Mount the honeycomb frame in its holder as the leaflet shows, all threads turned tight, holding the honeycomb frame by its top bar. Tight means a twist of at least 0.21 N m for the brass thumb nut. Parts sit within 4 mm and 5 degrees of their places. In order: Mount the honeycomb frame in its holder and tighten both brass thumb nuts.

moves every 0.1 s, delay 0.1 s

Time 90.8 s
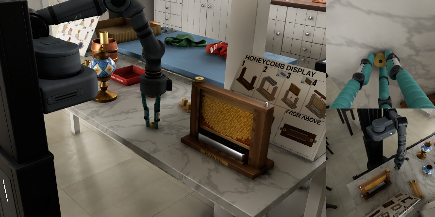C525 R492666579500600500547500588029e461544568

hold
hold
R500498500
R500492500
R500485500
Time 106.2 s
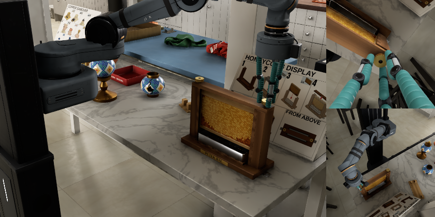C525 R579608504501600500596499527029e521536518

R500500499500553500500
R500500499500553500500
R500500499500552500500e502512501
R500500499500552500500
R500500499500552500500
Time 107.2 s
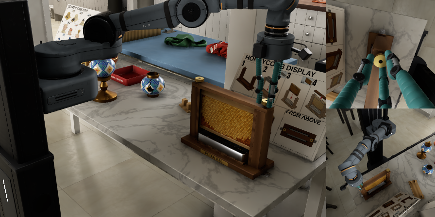C525 R579608504501600500490500401029e523547518

R500500499500536500500
R500500499500522500500
R500500499500509500500
hold
hold
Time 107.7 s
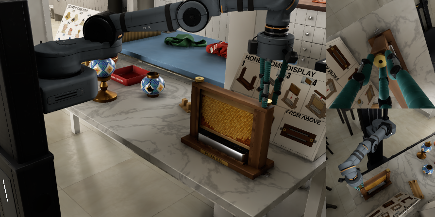C525 R579608504501600500447501415029e523548518

R500500499500499500510
hold
hold
hold
R500500502500494500500
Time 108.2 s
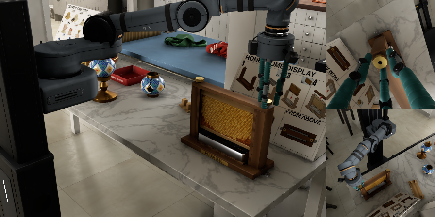C525 R579608504501600500447501415039e523548518

R500500501500480500500
R500500500500465500500
R501500500500454500500
R501500501500448500500
R500500500500446499500
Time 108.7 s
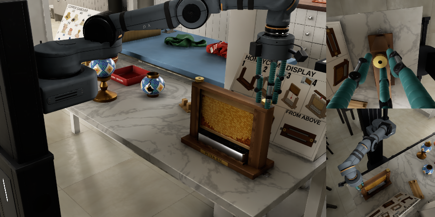C525 R579608504501600500500500400039e523544518

R500500500500446499500
R500499500500447500500
R500499500500447500500
R500500499500447500500
R500500500500446499500
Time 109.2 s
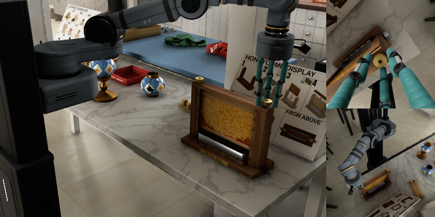C525 R579608504501600501584500446039e522537518

R500500501500446499500e498493500
R500500500500447500500
R500500500500447500500
R501499499500446500500
R500500500500446500500
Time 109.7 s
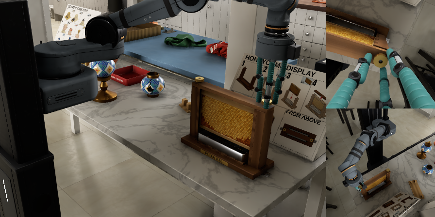C525 R579608504501600500591499541039e521533517

R500500500500446500500
R500500500500446500500
R500499500500447500500
R500500500500447500500
R500500500500447500500
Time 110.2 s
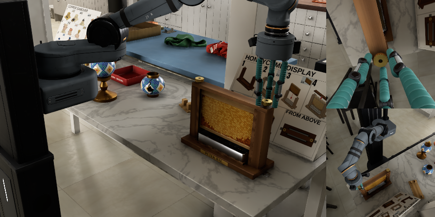C525 R579608504501600500515500599039e521528515

R500500500500446500500
R500500500500446500500e500497498
R500500500500447500500
R500500500500447500500
R500500500500447500500
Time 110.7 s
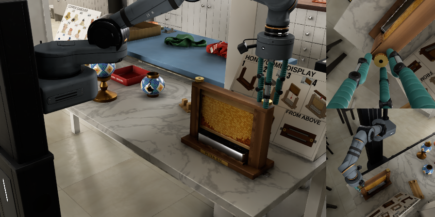C525 R579608504501600500425501566039e521526513

R499500500500453500500
R500500500500466500500
R500500500500481500500
R500500500500492500500
hold
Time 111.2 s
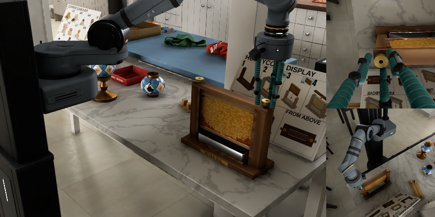C525 R579608504501600500400501508039e521524512

hold
R500500500500501500479
hold
hold
hold
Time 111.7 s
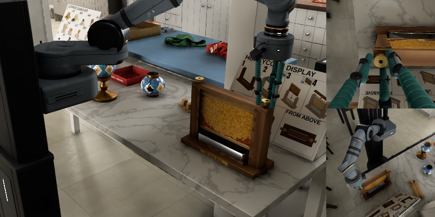C525 R579608504501600500400501508030e521524512

hold
hold
R500500499500505500500
R500500499500519500500
R500500500500534500500
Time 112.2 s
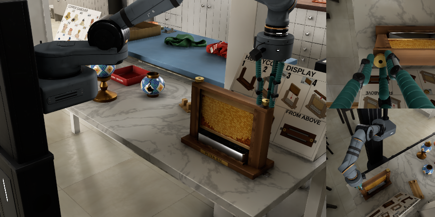C525 R579608504501600500401501514029e521525512

R500500500500545500500
R500500500500550500500
R500500499500552500500
R500500499501552500500
R500500499501552500500
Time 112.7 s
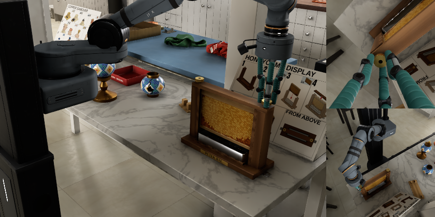C525 R579608504501600500447501585029e521527514

R500500499500552500500e501509505
R500500500500553500500
R500500500500552500500
R500500499500552500500
R500500499500552500500
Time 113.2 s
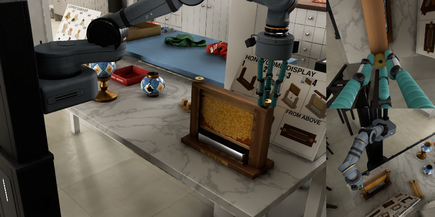C525 R579608504501600500540500592029e521530516

R500500499501553500500
R500500499501553500500
R500500500500552500500
R500500500500552500500e500511504
R500500500500552500500
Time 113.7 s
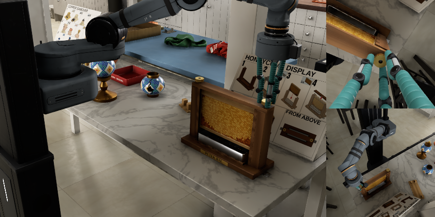C525 R579608504501600500598499519029e521535517

R500500500500552500500
R500500499500552500500
R500500500500552500500
R500500500500553500500
R500500500500552500500
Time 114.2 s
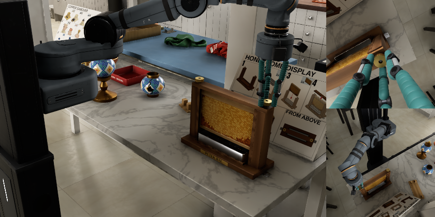C525 R579608504501600500571499429029e522540518

R500500500500552500500e503514501
R500500500500552500500
R500500499501553500500
R500500499501550500500
R500500499500541500500
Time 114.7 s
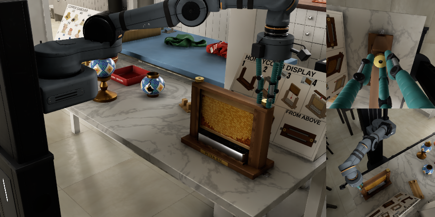C525 R579608504501600500482501402029e522546519

R500500500500529500500
R500500500500515500500
hold
hold
R500500499500499500511
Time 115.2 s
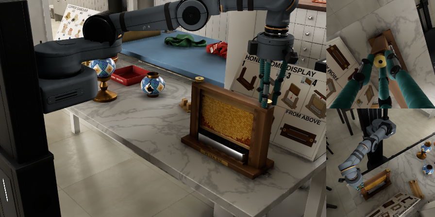C525 R579608504501600500448501415029e523547519

hold
R500500500500500500500
hold
R500500501500499500500
R500500500500487500500
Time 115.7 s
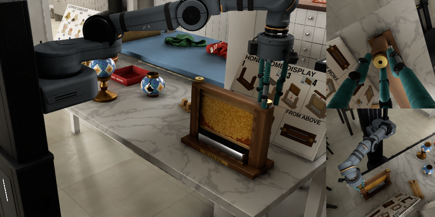C525 R579608504501600500448501414040e523547518

R500500500500472500500
R500500500500459500500
R500500500500451500500
R500499500500447500500e498492500
R500500500500446500500
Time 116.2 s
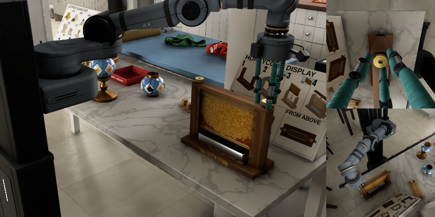C525 R579608504501600501511500401040e522543518

R501500500500446499500
R500500500500447499500
R500499500500447500500
R500499501500446500500
R500500500500446500500
